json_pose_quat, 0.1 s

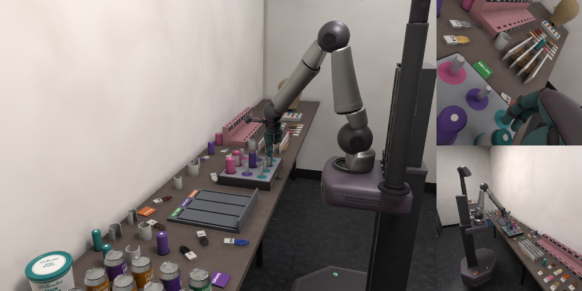R 395 -176 110, -1 -2 -100, 20 -98 2, 41, tips 15 19 124, 23 75 125, 6 75 125, -10 41 61, -22 39 56. Base. Camera 104 1250 642, 33 -89 -33, -94 -34 -3
{"arm": {"position": [0.395, -0.176, 0.110], "rotation": [0.011, 0.995, 0.103, -0.007], "gripper": 0.041, "thumb": [0.015, 0.019, 0.124], "index": [0.023, 0.075, 0.125], "middle": [0.006, 0.075, 0.125], "ring": [-0.010, 0.041, 0.061], "little": [-0.022, 0.039, 0.056]}, "base": [0.000, 0.000, 0.000]}

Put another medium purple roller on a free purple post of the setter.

{"arm": {"position": [0.407, -0.131, 0.142], "rotation": [0.007, 0.984, 0.175, -0.009], "gripper": 0.046, "thumb": [0.015, 0.016, 0.124], "index": [0.023, 0.078, 0.125], "middle": [0.007, 0.078, 0.125], "ring": [-0.010, 0.040, 0.063], "little": [-0.021, 0.039, 0.057]}}
